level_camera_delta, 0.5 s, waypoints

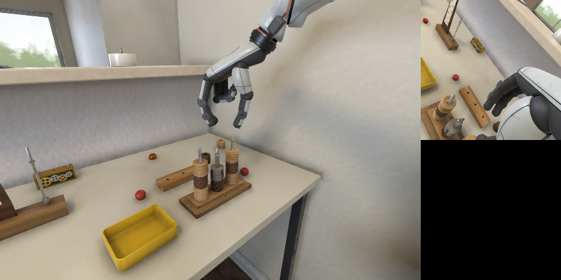R 37 140 518, 0 100 2, -93 -1 38, 47, tips 21 32 176, 33 101 177, 9 101 177, -14 57 94, -30 55 85. Base. Camera 360, 0 36 93, 100 1 0

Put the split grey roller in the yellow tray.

R489516466499500500499t500500500i500499500m500499500r500500500l500500500 B500500500
